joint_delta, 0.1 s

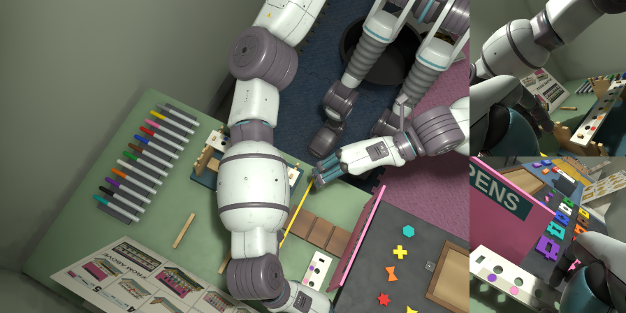R joints 73 4 -56 48 81 -71 -68, 794 128 73, 1 1 -100, -12 99 1, 21, tips 25 29 134, 26 85 135, 8 56 79. L joints 11 24 -22 133 23 -53 6, 516 21 150, 31 -32 -90, -77 46 -43, 40, tips 21 -28 153, 30 -88 155, 6 -88 154. Torso joints 526. Camera 927 47 1147, -30 -22 -93, -57 82 -1

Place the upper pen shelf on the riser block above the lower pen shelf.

R497540487597490502578485t500504498i501493498m500500500 L499499499499499500500501t500501500i500500500m500500500
